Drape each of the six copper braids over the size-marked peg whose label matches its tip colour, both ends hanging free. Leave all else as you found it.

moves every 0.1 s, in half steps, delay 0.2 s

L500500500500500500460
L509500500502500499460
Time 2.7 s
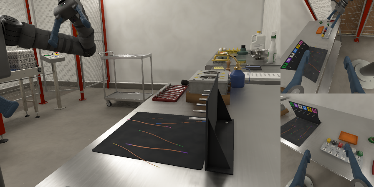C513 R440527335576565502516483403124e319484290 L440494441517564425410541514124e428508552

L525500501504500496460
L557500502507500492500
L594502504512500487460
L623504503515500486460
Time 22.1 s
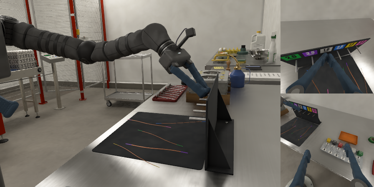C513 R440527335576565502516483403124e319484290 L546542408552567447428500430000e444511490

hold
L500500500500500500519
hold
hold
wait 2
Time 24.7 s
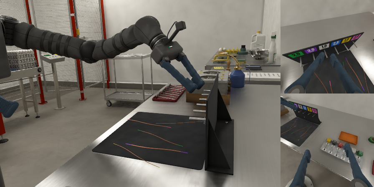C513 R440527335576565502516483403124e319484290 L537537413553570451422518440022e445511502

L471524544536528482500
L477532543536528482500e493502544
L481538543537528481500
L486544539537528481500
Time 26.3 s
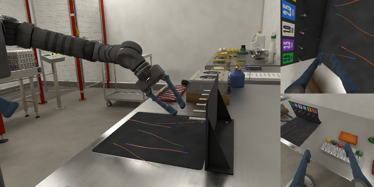C513 R440527335576565502516483403124e319484290 L530562431563573474432569525022e443512518

hold
hold
L500512500
L500524500
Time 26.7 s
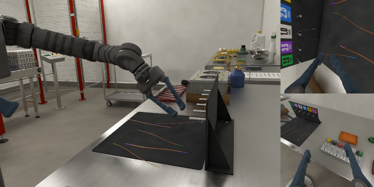C513 R440527335576565502516483403124e319484290 L530562431564573474432569527022e443512518

L500530500
L500528500
L498524501
L498520501501500502500
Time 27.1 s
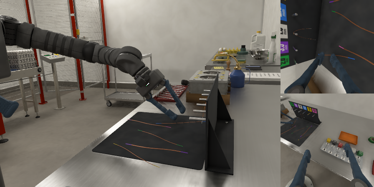C513 R440527335576565502516483403124e319484290 L530566431564573474432568527022e442514517

L498516501505502511500
L496512500508504521500
L489510501513504529500
L479512502514506533500
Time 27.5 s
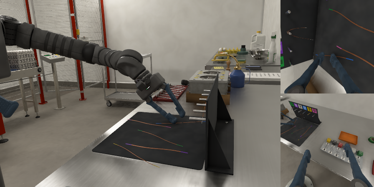C513 R440527335576565502516483403124e319484290 L530569431560576476429565529021e443513516

L466512504515508535500
L459512503516510537500
L454512503516512537500
L454512503516512537500
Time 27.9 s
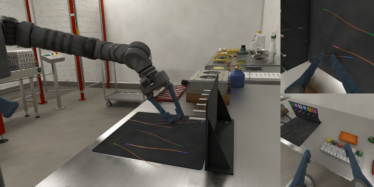C513 R440527335576565502516483403124e319484290 L526570432544588480421548537020e445507510

L453512504516512537500
L453512504516510537500
L453512504518506536500
L455514505518504536500
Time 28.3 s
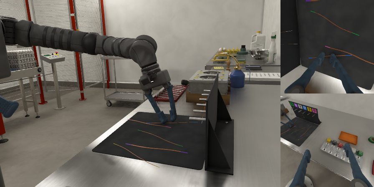C513 R440527335576565502516483403124e319484290 L518571433523597488415526547020e447502503

L462514504518502536500
L470514504517500534500
L481512503513500525500
L489512501507500514487
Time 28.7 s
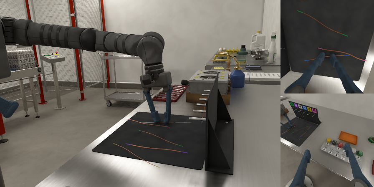C513 R440527335576565501516483403124e319484290 L514572433506600496413507549020e448498491

L493512499
L496514500
hold
L497512499
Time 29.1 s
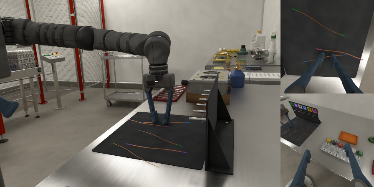C513 R440527335576565502516483403124e319484290 L513572434500600499413501549012e447497484

L500510500503500501497
hold
L500508500500500500507
hold
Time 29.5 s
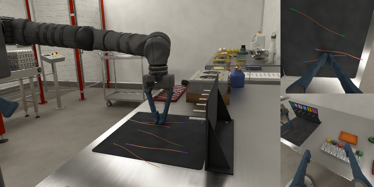C513 R440527335576565502516483403124e319484290 L513573433500600500413500549000e447497483

hold
L500506500
hold
L498508501500500500495
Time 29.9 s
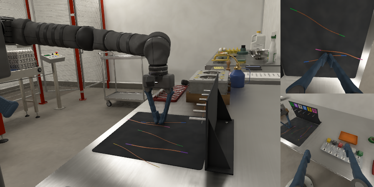C513 R440527335576565502516483403124e319484290 L513573433500600500413500549002e447497484

hold
hold
hold
hold
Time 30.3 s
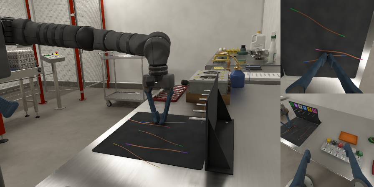C513 R440527335576565502516483403124e319484290 L513573433500600500413501549001e447497484

L500506500
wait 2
L500496500
L500484500
L499470498497496499500
